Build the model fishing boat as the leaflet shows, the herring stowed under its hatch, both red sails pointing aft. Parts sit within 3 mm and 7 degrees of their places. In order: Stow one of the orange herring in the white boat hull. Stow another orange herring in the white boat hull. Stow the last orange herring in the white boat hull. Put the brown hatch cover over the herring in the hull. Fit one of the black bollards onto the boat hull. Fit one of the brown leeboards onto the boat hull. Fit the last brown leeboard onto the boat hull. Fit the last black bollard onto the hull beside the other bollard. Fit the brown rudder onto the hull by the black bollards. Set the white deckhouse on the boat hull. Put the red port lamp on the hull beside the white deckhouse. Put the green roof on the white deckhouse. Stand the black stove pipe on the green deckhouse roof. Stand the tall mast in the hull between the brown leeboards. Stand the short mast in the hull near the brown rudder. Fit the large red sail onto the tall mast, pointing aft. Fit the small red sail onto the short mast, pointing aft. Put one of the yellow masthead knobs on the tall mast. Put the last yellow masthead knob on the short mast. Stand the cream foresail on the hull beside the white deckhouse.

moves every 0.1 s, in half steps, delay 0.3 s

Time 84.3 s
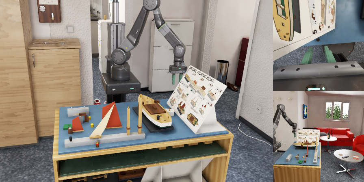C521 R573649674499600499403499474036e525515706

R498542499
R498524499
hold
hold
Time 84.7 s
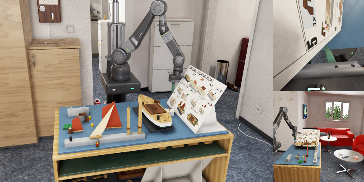C521 R573663674499600500403499474036e537524703

hold
R498518499
R499536498
R501538498
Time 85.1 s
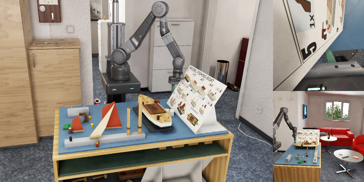C521 R573666674500600500403500474036e539525702

R498530499
R498516501501502498500
hold
R498498499500500500500
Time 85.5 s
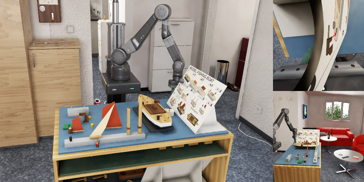C521 R573673674500600500403500474036e544530700

R498498499500500500464
hold
hold
hold
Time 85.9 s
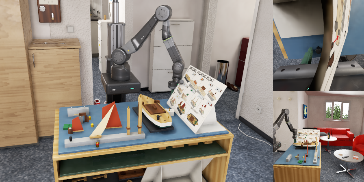C521 R573674674500600500403500475036e545531700

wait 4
R499484502
R500464500
R498438499
R498420499
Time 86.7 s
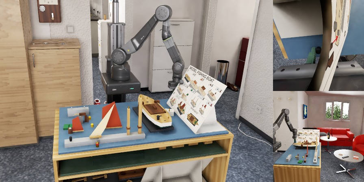C521 R573674674500600500403500475016e545531700

R498412501
R498416501
R494430498
R486446492
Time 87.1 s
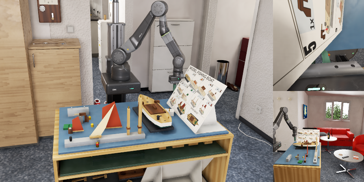C521 R573664674500600500403500475016e536523703

R466462479
R444472462500498500500
R427476439
R419478423
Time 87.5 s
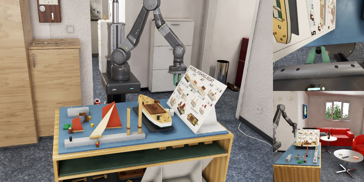C521 R572646673500600500403500475016e524515706

R423484409499498502500
R432488399
R446490391
R459494383498498501500
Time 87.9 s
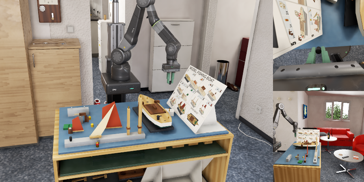C521 R557640661501600500403501474016e514511701

R474496379
R485498378500498500500
R496502377500498500500
R502504376
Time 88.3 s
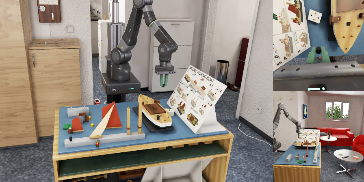C521 R546638640500600500404500473016e510512690

R506504377498498501500
R510506378
R511510381498498499500
R509514382
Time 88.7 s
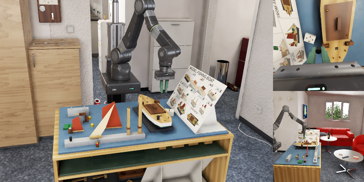C521 R543638613500600501404500471016e513521673

R506518390498498499500
R503522402
R501526426
R499530450
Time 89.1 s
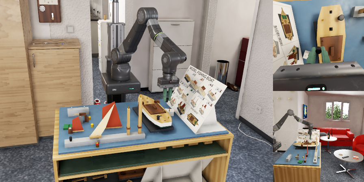C521 R546641582499600501405500470016e517535656

R498530477499498498500
R497526495
R498514501
R499504502
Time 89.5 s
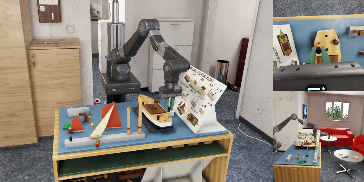C521 R546647564500600500405500469016e519550644

hold
hold
hold
R499500502
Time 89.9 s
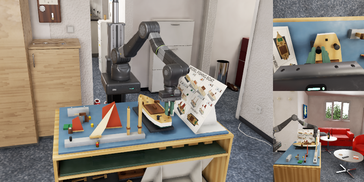C521 R546651563500600500405500469016e519552643

R499504502
R499506502
R499508502
R498508501
R498510501
R499510502
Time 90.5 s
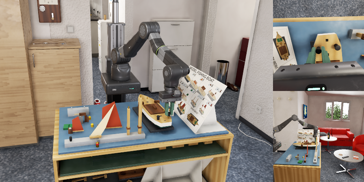C521 R546652563500600500405500469016e520552643

R499508502
R498504501
hold
hold
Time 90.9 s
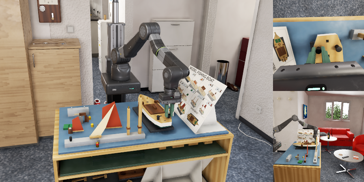C521 R546654563500600500405500469016e520553642

R498500501500500500511
hold
hold
hold
R499490502
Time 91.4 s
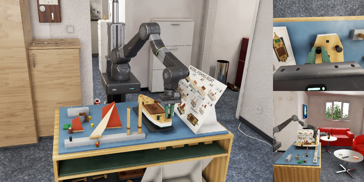C521 R546655563501600500405501469016e520554642

R499474502
R494462507500498500500
R486460513500494500500
R466462526502488501500
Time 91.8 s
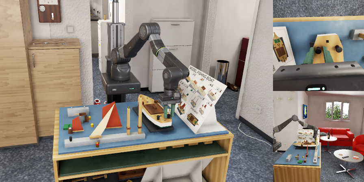C521 R546655563500600500405500469027e520553642

R443470545503478503500
R421476558503470503500
R404480564505464503500
R394484563505460503500
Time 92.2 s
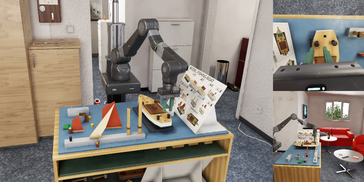C521 R543647566500600501407500464027e517547645

R390490558505458503500
R385494550505456505500
R383496543505456505500
R381496537505456505500
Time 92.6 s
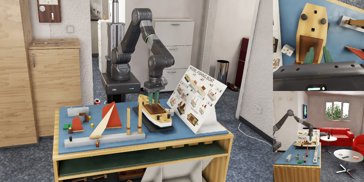C521 R523642580497600503420500440027e507533653

R376498529504456507500
R376502521502456507500
R375504510502456507500
R375506502502456507500
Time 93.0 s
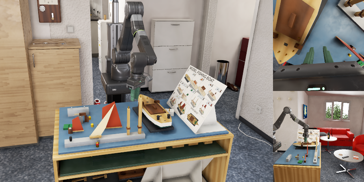C521 R497642589493600505445500417027e495525658

R376508492502458507500
R377512486500458508500
R380514478500458508500
R385518474500460506500
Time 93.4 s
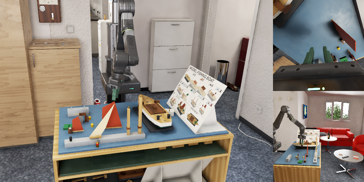C521 R469643592487599503476500403027e483523658

R394520470498464506500
R413524471497472505500
R436526475497478505500
R461528483499486504500
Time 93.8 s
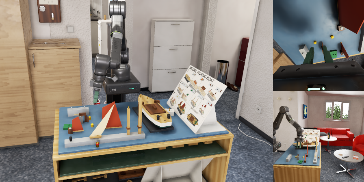C521 R442646588482598499508501400027e471526653

R485528494
R498520499
R501508502
hold
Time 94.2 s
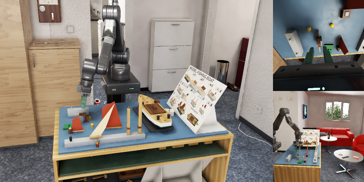C521 R428651583480598495524500403027e464532648

hold
hold
hold
hold
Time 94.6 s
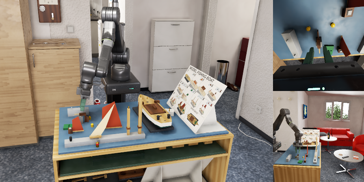C521 R427655582480598495525500403027e463533646

R504498501
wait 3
R501516502499500502500
R501534502
R502538501499500502500
R501530502
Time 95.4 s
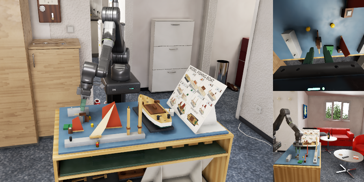C521 R427655582480598495525500403027e463533646

R501514502
hold
hold
R501498502498500499472
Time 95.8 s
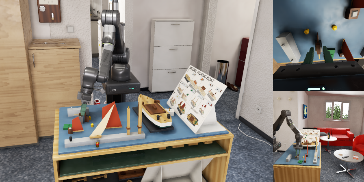C521 R427662582478597495525500403027e463537642

hold
hold
hold
hold
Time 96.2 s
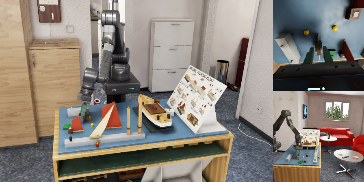C521 R427663582479597494525500403027e463537642

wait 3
R500482500
R500464500
R499446502
R503436503
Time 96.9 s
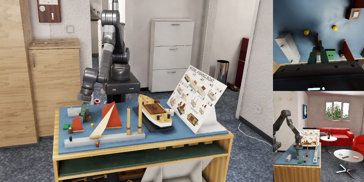C521 R427663582479597494525500403011e463537642

R521442508502506501500
R542456513502514501500
R574462518500524500500
R600464522500532500500
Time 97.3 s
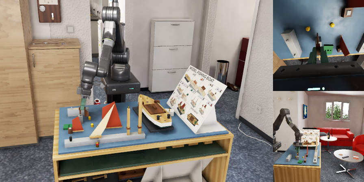C521 R427653582479598494525499403011e464532648

R614468522500538500500
R622474518500542500500
R625478513501544498500
R628480503501546498500
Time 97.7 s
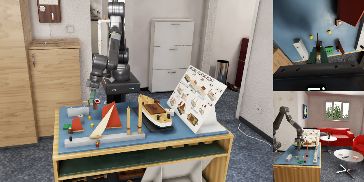C521 R440645585478598497511500401011e473526653

R626482492501546498500
R626486484501546498500
R624488477501548498500
R622490468501548498500
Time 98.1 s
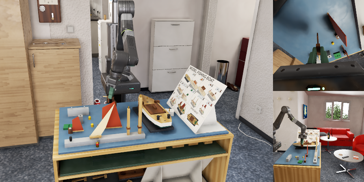C521 R470639587478597505474500403011e486524656

R619492457499546498500
R615494448499546498500
R611498440501546498500
R608502436501544498500
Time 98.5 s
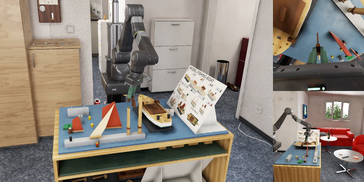C521 R494636583481598512445500416011e498530653

R601506432498542499500
R589508430498538499500
R573516437499532498500
R553524450499524498500
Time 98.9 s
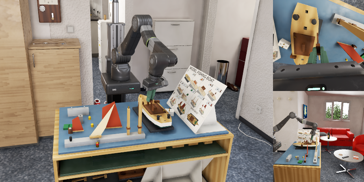C521 R523635569488598518417500444011e510545643

R529534470499514498500
R512542487498506499500
R501540496
R498532499
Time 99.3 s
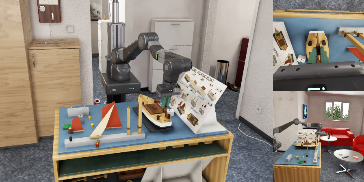C521 R540639555493598520406500466011e519569632

R498516501
hold
hold
hold
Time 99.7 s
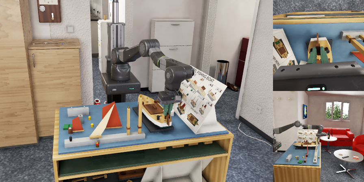C521 R542647554493598520405500468011e520576630

hold
R497500503
R495500503
hold
hold
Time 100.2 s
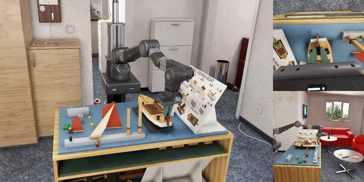C521 R542648553493598519405500468011e520576630

hold
R498498501502502501500
R498500501
R499504502
R499506502
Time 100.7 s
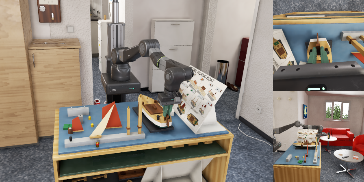C521 R542648553493598519405500468011e520576630

R499508502
R498510501
R498510501
R498510501
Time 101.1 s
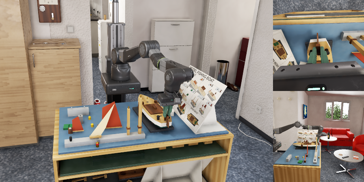C521 R542649553493598520405500469011e520578630

R498510501
R498510501500500500500
R499508502
R499508502
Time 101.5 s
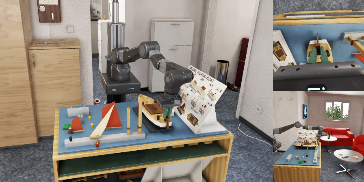C521 R542652553493598521405500469011e520579629

R498508501
R498508501
R498506501
hold
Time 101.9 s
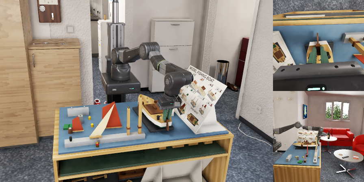C521 R542654553493598521405500469011e520580629

hold
R498498501
hold
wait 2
R499498502500500500510
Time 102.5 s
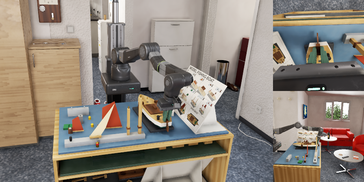C521 R542655553493598521405500469011e520580629

hold
hold
hold
hold
hold
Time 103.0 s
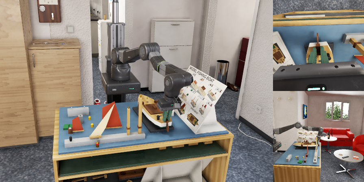C521 R542655553493598521405500469014e520581629

R498494501
R497486503
R497476503
R499464502
R499462502
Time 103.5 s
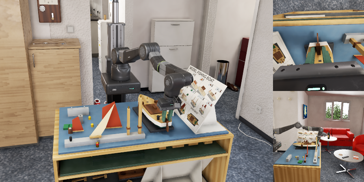C521 R542655553493598521405500469021e520581629

R499470502
R498480501
hold
R497496503
